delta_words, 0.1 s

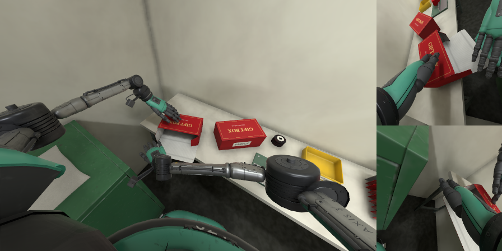R -164 566 263, -6 99 10, -53 -12 84, 30, tips 55 104 74, 27 143 97, 5 153 102, -18 145 97, -40 123 85. L -162 483 470, -14 99 3, -98 -15 10, 30, tips 56 -104 74, 27 -143 96, 4 -154 102, -17 -144 97, -40 -123 85. Base. Head 15 45. Camera 1355, -1 75 66, 100 2 0

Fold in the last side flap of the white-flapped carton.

R left 31 down 3 away 28 tipaway 0 close 1t500500500i500500501m500500500r501501500l500500500 L left 4 down 10 tipnear 1 tipleft 4 close 15i500500500m499518516r500500501l500500500 B500500500
